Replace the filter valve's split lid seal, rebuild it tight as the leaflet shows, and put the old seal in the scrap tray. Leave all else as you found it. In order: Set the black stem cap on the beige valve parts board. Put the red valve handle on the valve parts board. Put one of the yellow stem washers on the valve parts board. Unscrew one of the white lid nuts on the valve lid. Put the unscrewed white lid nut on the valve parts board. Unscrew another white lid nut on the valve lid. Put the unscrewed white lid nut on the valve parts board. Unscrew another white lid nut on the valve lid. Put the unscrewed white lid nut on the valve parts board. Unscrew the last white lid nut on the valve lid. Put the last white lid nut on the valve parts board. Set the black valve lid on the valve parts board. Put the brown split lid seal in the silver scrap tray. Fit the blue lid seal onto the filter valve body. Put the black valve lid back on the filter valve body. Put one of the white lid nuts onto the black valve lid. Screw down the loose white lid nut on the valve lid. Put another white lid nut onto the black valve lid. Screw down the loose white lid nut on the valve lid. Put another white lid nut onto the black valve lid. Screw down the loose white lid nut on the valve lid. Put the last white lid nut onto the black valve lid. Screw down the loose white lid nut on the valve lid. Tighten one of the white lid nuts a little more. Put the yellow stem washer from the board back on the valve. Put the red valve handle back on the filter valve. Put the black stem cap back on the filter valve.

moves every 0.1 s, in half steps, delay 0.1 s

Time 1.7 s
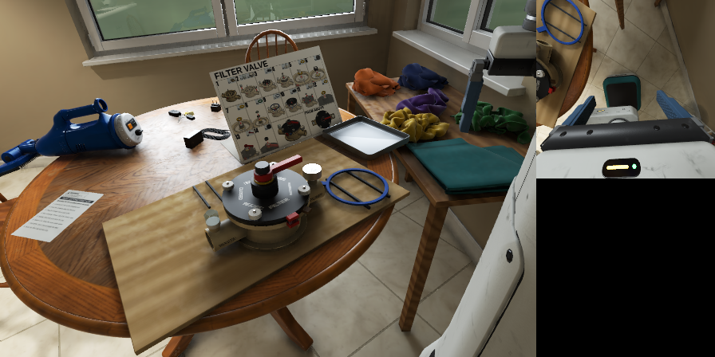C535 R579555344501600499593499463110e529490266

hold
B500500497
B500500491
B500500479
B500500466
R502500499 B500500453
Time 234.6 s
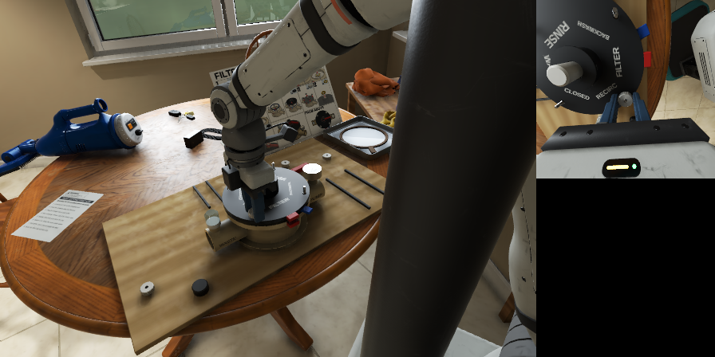C535 R483602363500600500535500406025e543497309

R501500502497606499500
R501500502498606501500
R501500502500600500515
R500500500500562500508
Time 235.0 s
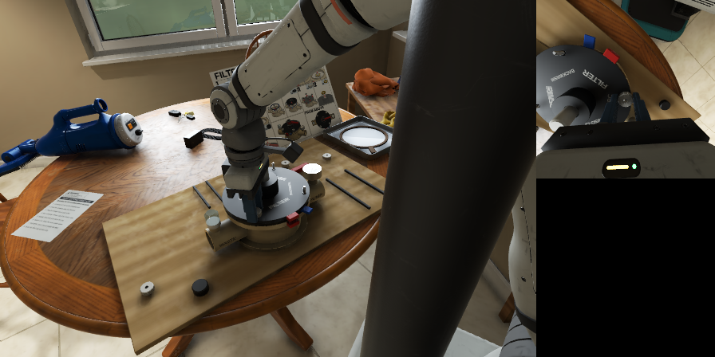C535 R483602363500600501459501409029e543497309

R500500500498522501500
hold
hold
hold
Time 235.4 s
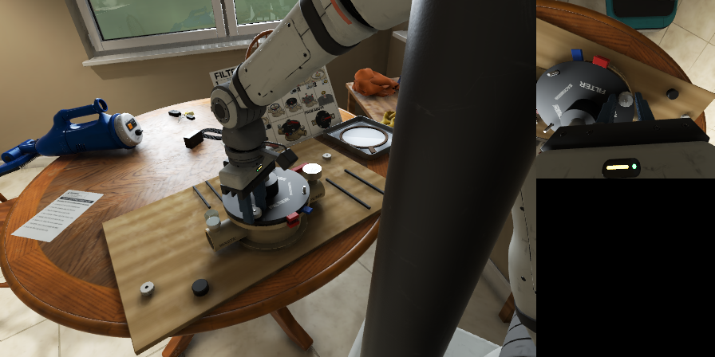C535 R483602363500600500450500413033e543497309

R500500500500454500500
R500500500500408500500
R500500500502390499500
R500500500502390499500
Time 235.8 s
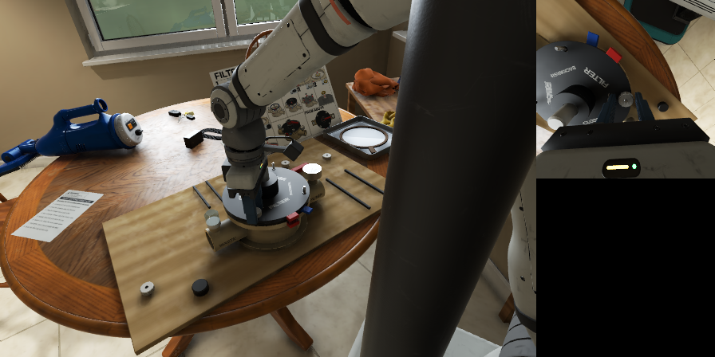C535 R483602363500600500502500400033e542497309

R500500500500390500500
R500500500500390500500
R500498500501390502500
R500498500500388500500
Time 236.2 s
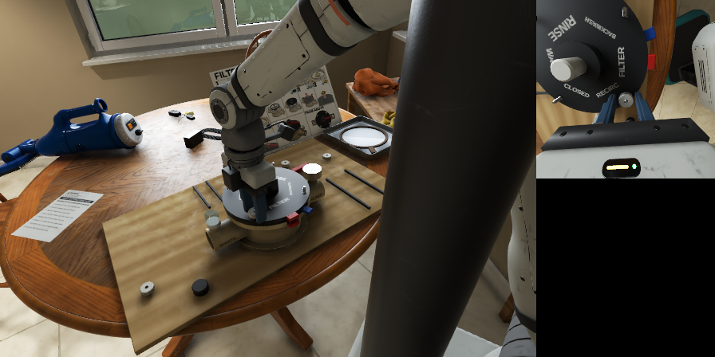C535 R483602363500600500576500435033e542497309

R500500500500390500500
R500500500500390500500
R502500499500390500500
R500500500500390500500
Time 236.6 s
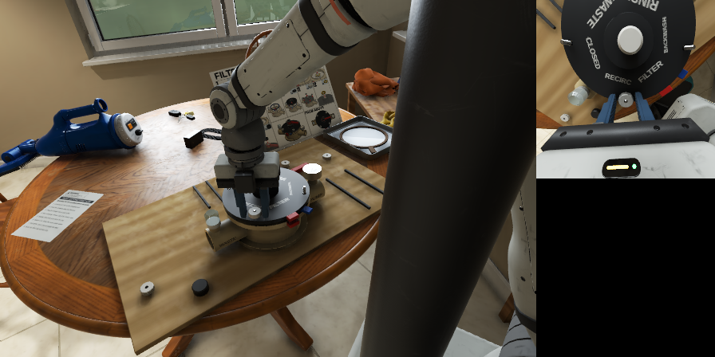C535 R483602363500600500599500512033e542497309

R500500500500390500500
R500500500501390502500
R500500500501390502500
R500500500502388499500
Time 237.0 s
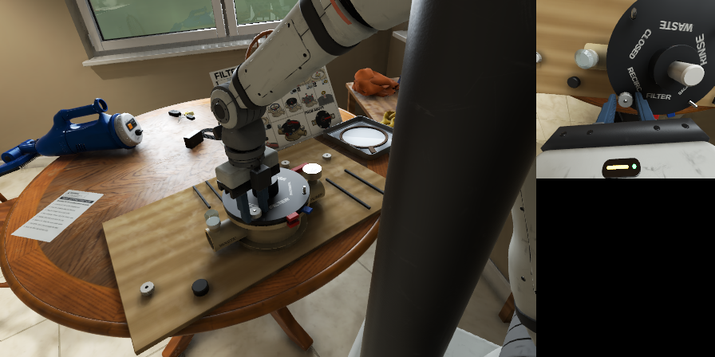C535 R483602363500600500549500587033e543497309

R500500500502388499500
R500498500500390500500
R500498500500390500500
R500500500500390500500
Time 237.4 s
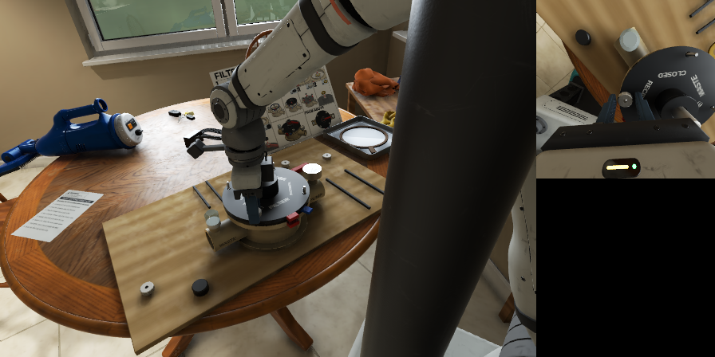C535 R483602363500600500478500597033e542497309

R500500500501390502500
R500500500501390502500
R502500499503390501500
R500500500502390499500
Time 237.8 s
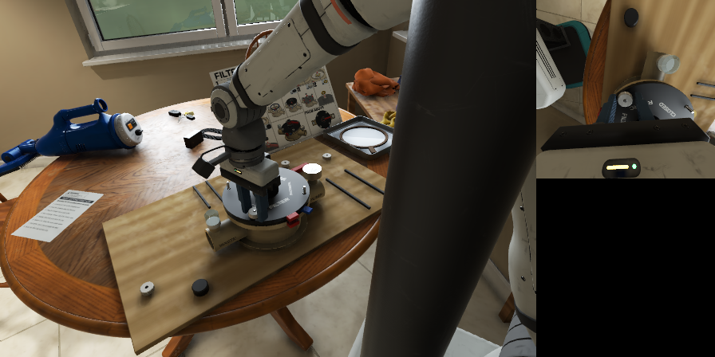C535 R483602363500600500408500540033e543497309

R500500500500390500500
R500500500500390500500
R500500500501390502500
R500498500501396502500
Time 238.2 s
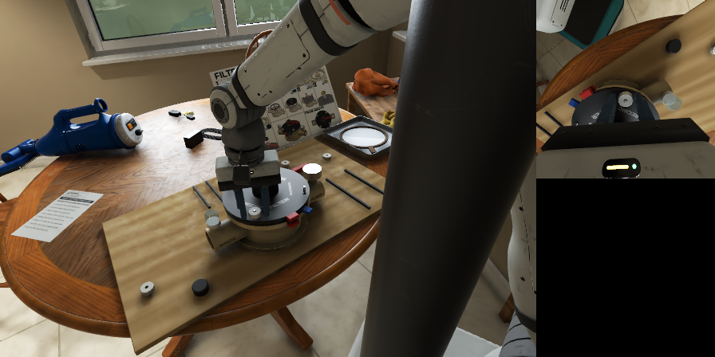C535 R483602363500600500405500468033e542497309

R500500500500436500500
R500500500500478500500
hold
R500498500500500500480
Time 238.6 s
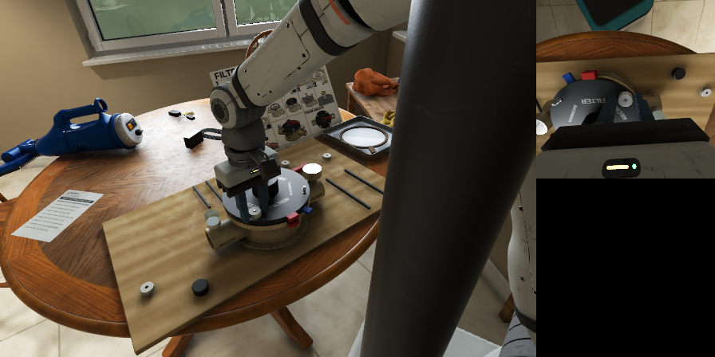C535 R483602363500600500418500442033e542497309

hold
R500500500
hold
hold
hold
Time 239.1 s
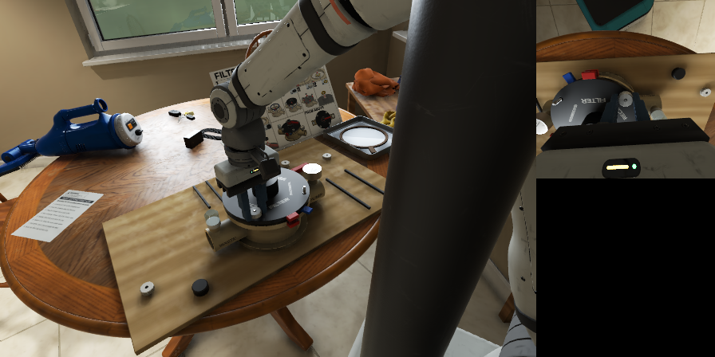C535 R483602363500600500418500442024e542497309

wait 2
R500500500500546500500
R500500500500594500500
R500500500500610500500
R500500500499610498500
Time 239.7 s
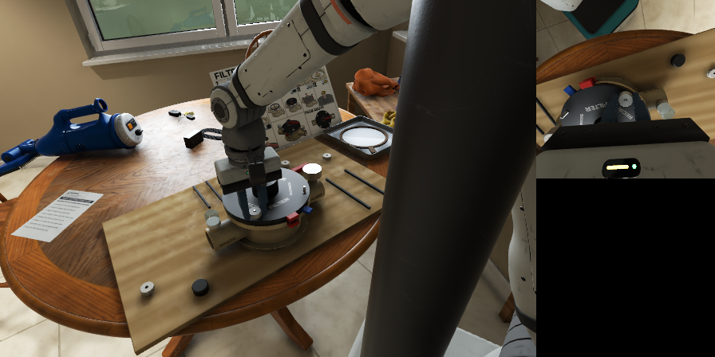C535 R483602363500600500401500484024e543497309

R500500500497610499500
R500500500498610501500
R500500500500610500500
R498500501499610498500
